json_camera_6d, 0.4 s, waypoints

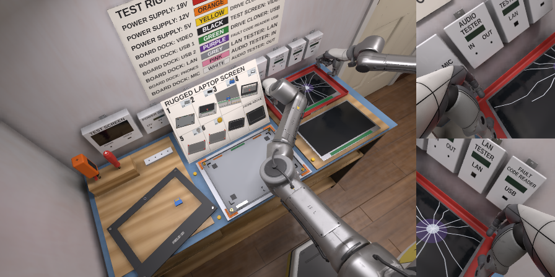R 566 -332 1167, -5 49 87, -63 -69 35, 25, tips 15 23 121, 17 81 124, 6 47 80, -11 43 71. L 297 -199 1115, 16 38 91, 28 87 -41, 26, tips 15 -21 122, 17 -81 124, 7 -47 80, -11 -44 72. Base. Camera 1726, -10 -52 -85
{"right": {"position": [0.566, -0.332, 1.167], "rotation": [-0.777, 0.530, -0.339, -0.628, -0.694, 0.352], "gripper": 0.025, "thumb": [0.015, 0.023, 0.121], "index": [0.017, 0.081, 0.124], "middle": [0.006, 0.047, 0.080], "ring": [-0.011, 0.043, 0.071]}, "left": {"position": [0.297, -0.199, 1.115], "rotation": [0.948, -0.318, -0.029, 0.279, 0.869, -0.408], "gripper": 0.026, "thumb": [0.015, -0.021, 0.122], "index": [0.017, -0.081, 0.124], "middle": [0.007, -0.047, 0.080], "ring": [-0.011, -0.044, 0.072]}, "base": [0.000, 0.000, 0.000]}

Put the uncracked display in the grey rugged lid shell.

{"right": {"position": [0.605, -0.277, 1.112], "rotation": [-0.776, 0.531, -0.339, -0.628, -0.698, 0.345], "gripper": 0.027, "thumb": [0.015, 0.021, 0.122], "index": [0.017, 0.081, 0.124], "middle": [0.006, 0.047, 0.079], "ring": [-0.011, 0.043, 0.072]}, "left": {"position": [0.334, -0.144, 1.061], "rotation": [0.948, -0.316, -0.027, 0.279, 0.872, -0.401], "gripper": 0.026, "thumb": [0.015, -0.021, 0.123], "index": [0.017, -0.080, 0.124], "middle": [0.007, -0.047, 0.080], "ring": [-0.011, -0.044, 0.072]}, "base": [0.000, 0.000, 0.000]}
